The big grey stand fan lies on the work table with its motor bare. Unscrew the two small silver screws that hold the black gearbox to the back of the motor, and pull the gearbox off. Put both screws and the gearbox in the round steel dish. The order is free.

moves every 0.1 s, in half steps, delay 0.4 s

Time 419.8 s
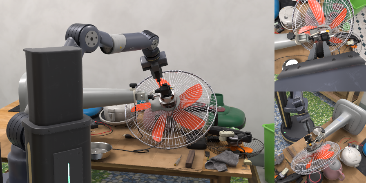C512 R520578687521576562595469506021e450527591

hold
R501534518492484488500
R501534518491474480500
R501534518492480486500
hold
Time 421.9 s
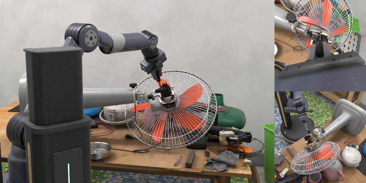C512 R520578687522576562571444543021e450527591

R498530514
R496524510498500504500
R496518508502510512500
R496510504505522522500
R496504500509536532500
R496498498513548542500
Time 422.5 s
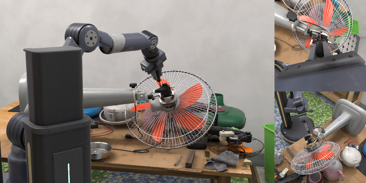C512 R520578687523575562570443543021e449526590

R496496498516558551500
R498496498518564555500
R496498498516562553500
R496498498515552545500
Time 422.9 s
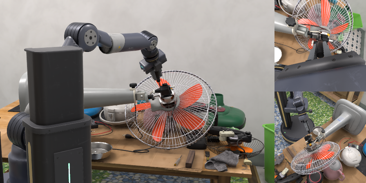C512 R519578687522576562586456524021e449526590

R498498500509532526500
hold
hold
R498498498
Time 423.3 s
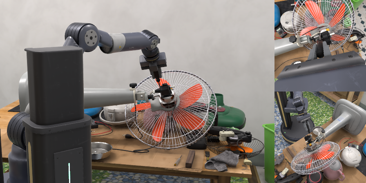C512 R519578686520576561597492478021e449526590

hold
hold
hold
R500498502
R502498502498500500500
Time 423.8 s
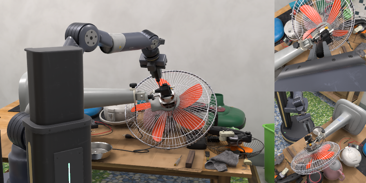C512 R519578686520576562595500469021e449526589

hold
R500500500
hold
hold
hold
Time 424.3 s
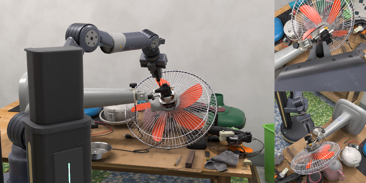C512 R519578687520577561595500469021e450527590

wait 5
R498498500
hold
hold
hold
hold
R498504502
R498508504500498500500
R498510506
R498512508
R498514508
hold
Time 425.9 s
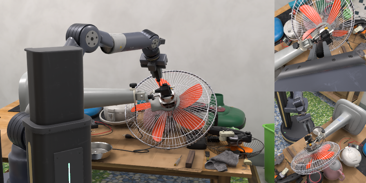C512 R519578687520577561595500469021e450527590

hold
R502518510494488494500
R502522512491476484500
R502530514491470480500
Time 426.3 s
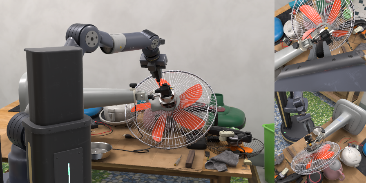C512 R519578687520576561595499470021e450527590

R501534516491472482500
R501536518492482488500
hold
R501536518496496500500
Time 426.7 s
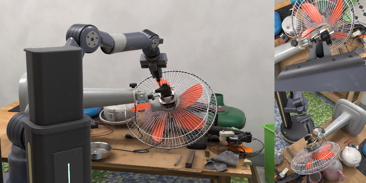C512 R519578687520577561598488483021e450528591

hold
hold
R501534518492482488500
R503534518487466476500
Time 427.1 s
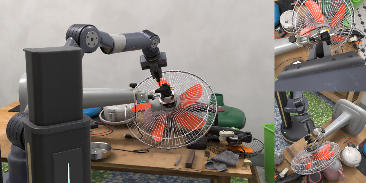C512 R519578687520576561598482490021e450528591

R503534518487460470500
R503536518487462472500
R501536518491474482500
hold
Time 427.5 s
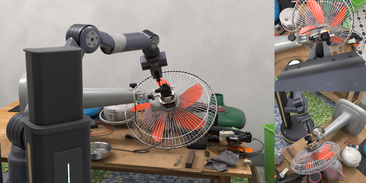C512 R520578687520577561596473502021e450528591

hold
hold
R503536518492484490500
R503534518491474480500
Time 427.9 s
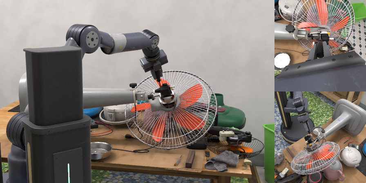C512 R520578687520576561590461519021e450528591

R503536518489470476500
R503536518489470478500
R503536518492480486500
R503536518494490494500
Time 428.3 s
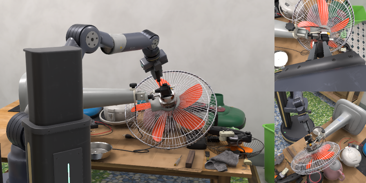C512 R520578687521576561585455527021e450528591

hold
hold
hold
R501534520494488490500
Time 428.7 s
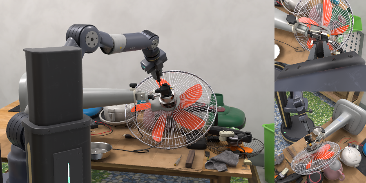C512 R520578687521576561576448539021e450528591

R499534524493480484500
R499534524492484488500
hold
hold
R501536522494482490500
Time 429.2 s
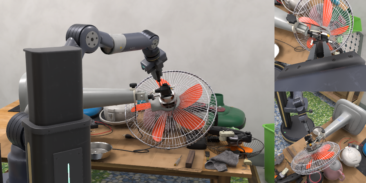C512 R520578687521576561572446543021e450528591

R501536522493472482500
R501536522494478486500
hold
hold
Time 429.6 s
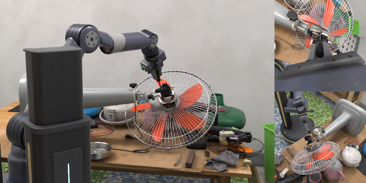C512 R520578687522577560568444547021e450528591

R501536522494482490500
R501536522493472482500
R499536520494478486500
R499536520496488494500
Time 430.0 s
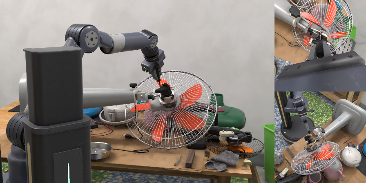C512 R520578687522576561559440554021e450528591

hold
hold
R501536522494482490500
R501536522493472482500
